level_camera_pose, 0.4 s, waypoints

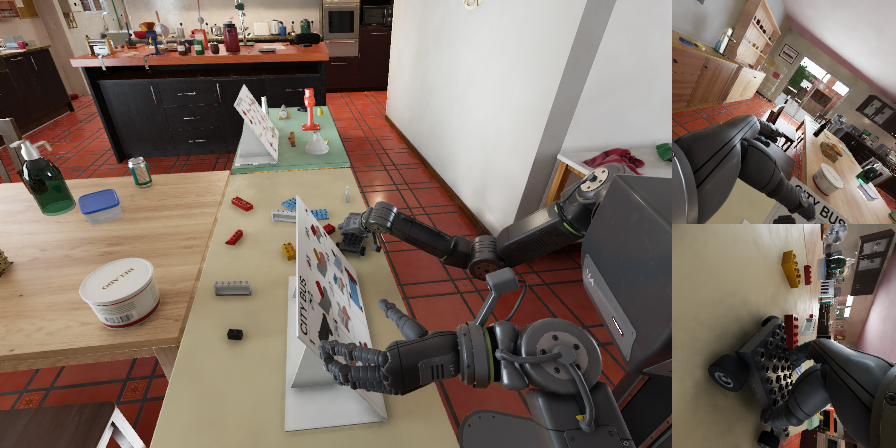R 60 635 903, 19 76 62, -96 0 29, 59, tips 13 5 104, 20 77 105, 5 77 105, -8 33 52, -17 33 47. L 24 330 276, -66 23 71, 73 -1 68, 81, tips 13 10 103, 18 -89 104, 3 -89 105, -11 -90 102, -24 -88 86. Base. Camera 1425, 0 55 83, 100 1 0
R515659476519576562404500529059t500500500i500500500m500500500r500500500l500500500 L506583319434523571573499568081t500500500i500500500m500500500r500500500l500500500 B500500500

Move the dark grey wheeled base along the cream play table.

R515654477518576562404500529045t501519498i499492500m500490499r500500497l500500497 L506583319434523571573500568081 B500501500
